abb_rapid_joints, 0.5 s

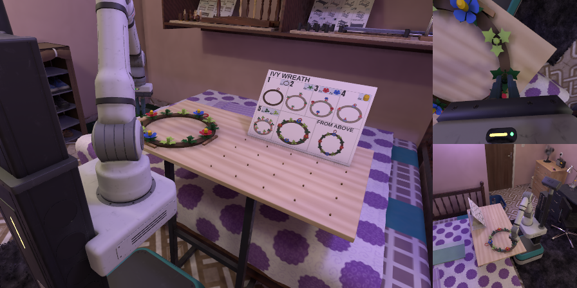R joints -42 20 115 0 44 7, 403 307 95, 1 0 -100, -57 82 0, 12. Torso joints 375. Base. Camera -304 -523 506, 75 46 -47, 54 -84 4
MoveAbsJ [-41.9,20.1,115.4,-0.3,44.2,7.5], vmax, fine, tool0;
g_MoveTo 11.6;
Set_torso [374.8];
Set_base [0.0,0.0,0.0];

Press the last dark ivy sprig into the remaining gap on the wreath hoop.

MoveAbsJ [-42.1,22.8,116.5,-0.4,40.6,7.6], vmax, fine, tool0;
g_MoveTo 0.0;
Set_base [-0.2,0.0,0.0];
